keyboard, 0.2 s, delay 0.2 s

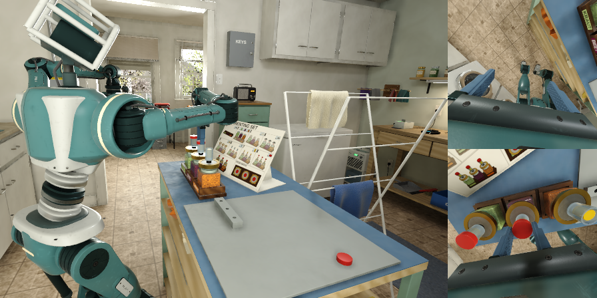R -97 264 1146, 0 100 1, 36 1 -93, 39. L -494 182 1177, 0 100 0, 87 0 -49, 110. Base. Camera 469, 1 25 97, 100 -3 0

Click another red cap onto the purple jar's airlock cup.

R> r12 z19
